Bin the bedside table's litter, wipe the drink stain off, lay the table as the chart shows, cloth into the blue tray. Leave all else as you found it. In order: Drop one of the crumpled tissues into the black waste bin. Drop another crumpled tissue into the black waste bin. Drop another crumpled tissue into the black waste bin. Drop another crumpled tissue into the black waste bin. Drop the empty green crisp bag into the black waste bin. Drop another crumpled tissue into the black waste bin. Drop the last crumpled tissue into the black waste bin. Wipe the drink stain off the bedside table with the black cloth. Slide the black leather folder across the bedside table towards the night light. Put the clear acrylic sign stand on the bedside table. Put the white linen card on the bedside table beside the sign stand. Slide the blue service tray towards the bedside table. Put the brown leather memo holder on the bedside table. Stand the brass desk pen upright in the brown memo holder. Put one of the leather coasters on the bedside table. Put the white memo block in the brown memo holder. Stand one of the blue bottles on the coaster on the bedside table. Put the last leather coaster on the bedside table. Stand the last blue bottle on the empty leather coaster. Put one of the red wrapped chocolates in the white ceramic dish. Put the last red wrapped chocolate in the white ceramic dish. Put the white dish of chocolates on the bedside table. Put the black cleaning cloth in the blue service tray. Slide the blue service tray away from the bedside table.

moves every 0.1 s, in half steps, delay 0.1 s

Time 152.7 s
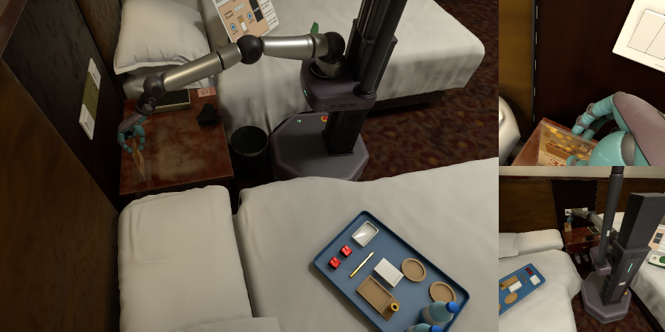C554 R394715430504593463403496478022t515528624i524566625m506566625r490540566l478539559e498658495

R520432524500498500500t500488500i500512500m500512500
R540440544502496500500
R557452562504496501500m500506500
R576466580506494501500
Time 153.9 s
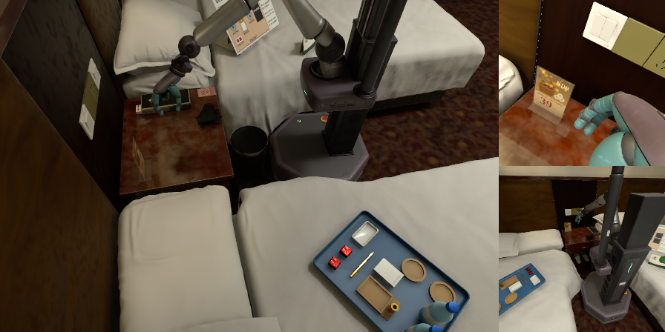C554 R425699466505595470405495469046t515516624i524577625m506577625r490540567l478539560e519611526

R576490626508496500500
R567492631508498502500
R558492635508500502500
R547496637508502502500
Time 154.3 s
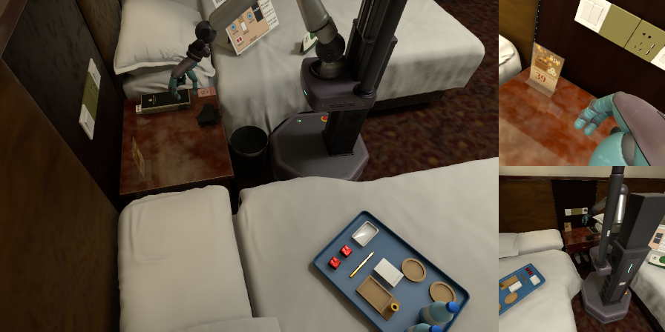C554 R437698484505596473405496468046t515516624i524577625m506577625r490540567l478539560e531604539

R538496640508504500500
R534498641508506500500
R534498641506508499500
R536498641506510501500
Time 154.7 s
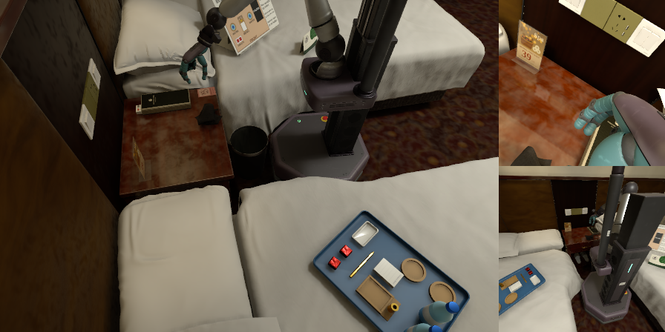C554 R445697509504598478405497469046t515516624i524577625m506577625r490540567l478539560e541601550

R542498640506512501500
R547498637506514499500
R551498636506516499500
R556498633506516499500
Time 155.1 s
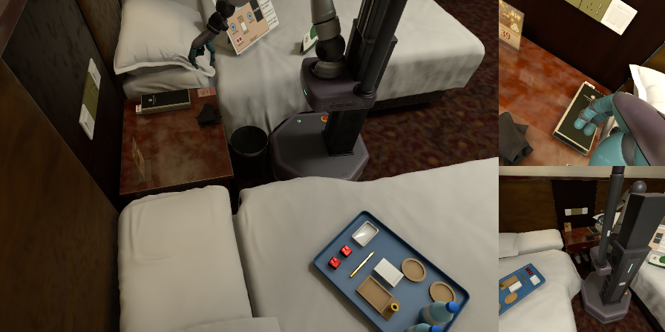C554 R451697533502598481403497476046t515516624i524577625m506577625r490540567l478539560e550599557

R560500634506518499500
R564500632506518499500
R567500631506520499500
R569498629506520499500
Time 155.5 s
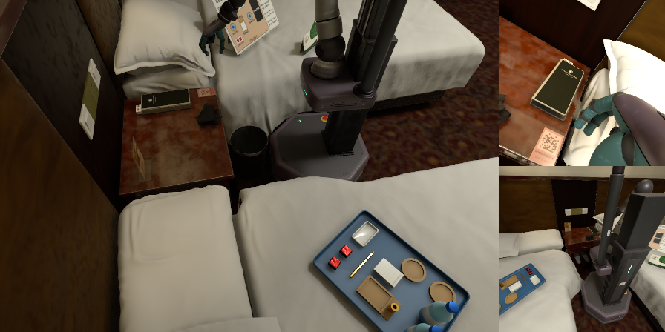C554 R460697555501599485401498485046t515516624i524577625m506577625r490540567l478539560e560598560

R569498627506520499500
R572498626504520499500
R574498626504520499500
R576500625504522499500
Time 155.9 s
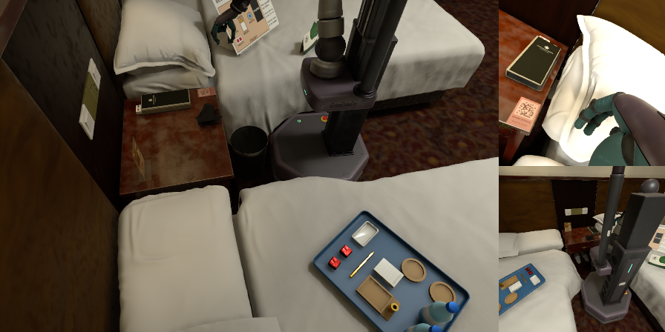C554 R470697574499599487400499495046t515516624i524577625m506577625r490540567l478539560e568597562

R580502623506522499500
R585504618506522499500
R590504613504522499500
R595504608504524499500
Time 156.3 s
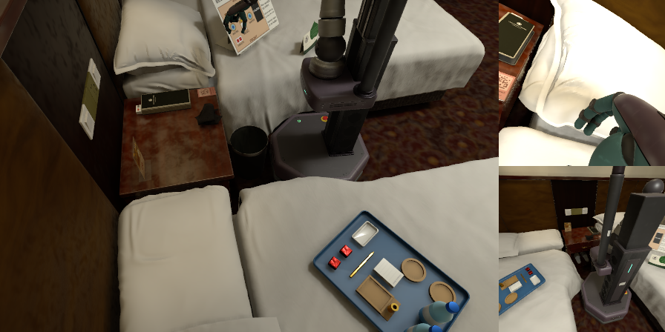C554 R484697598498600491400499509046t515516624i524577625m506577625r490540567l478539560e574597563

R600506605504524499500
R607510598506524499500e525498497
R613512589507522497500e512494488
R619514580507522497500e499492482
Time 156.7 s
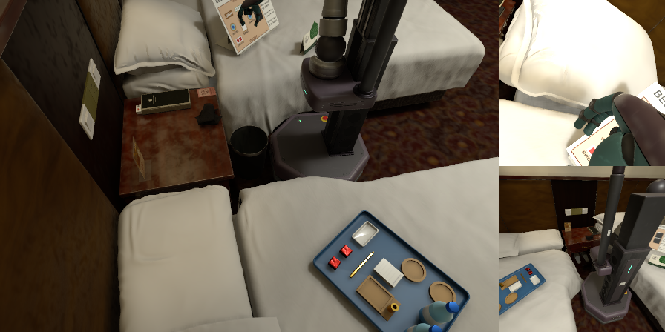C554 R500698616497600493403499522046t515516624i524577625m506577625r490540567l478539560e580598564

R623516570507522497500e494492480
R629518559505522497500e491492482
R633520548505522497500e491492484
R638522537505522497500e490494486
